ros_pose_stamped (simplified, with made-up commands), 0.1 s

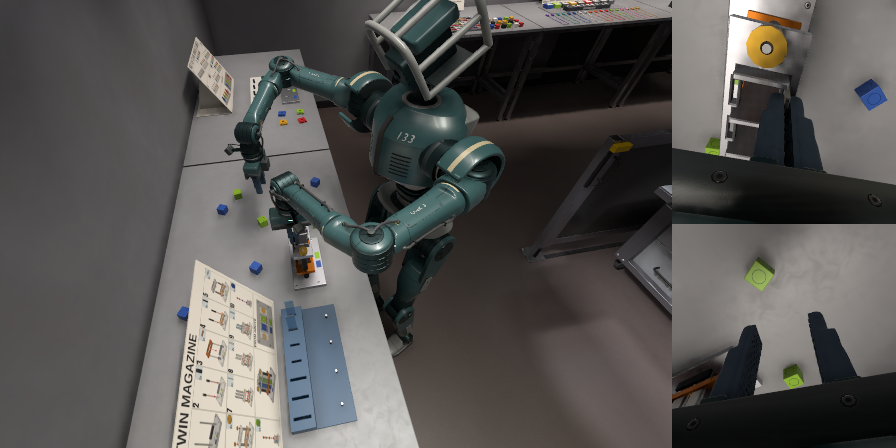R 418 -299 170, -1 0 -100, -57 -82 1, 40. L 422 -29 160, 1 2 -100, 93 -36 0, 3. Base. Camera 626 581 919, -34 -58 -74, -86 51 -1
right_pose: {position: {x: 0.4178, y: -0.2989, z: 0.1695}, orientation: {x: 0.954, y: -0.301, z: -0.007, w: 0.001}}
right_gripper: {position: 0.0398}
left_pose: {position: {x: 0.4219, y: -0.0289, z: 0.1597}, orientation: {x: -0.823, y: -0.568, z: -0.007, w: 0.005}}
left_gripper: {position: 0.0030}
base: {forward: 0.0000, left: 0.0000, turn_left: 0.000}

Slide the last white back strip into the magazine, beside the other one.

right_pose: {position: {x: 0.4177, y: -0.2990, z: 0.1695}, orientation: {x: 0.954, y: -0.301, z: -0.007, w: 0.001}}
left_pose: {position: {x: 0.4219, y: -0.0289, z: 0.1567}, orientation: {x: -0.823, y: -0.568, z: -0.007, w: 0.005}}
left_gripper: {position: 0.0000}
base: {forward: -0.0002, left: 0.0001, turn_left: 0.000}
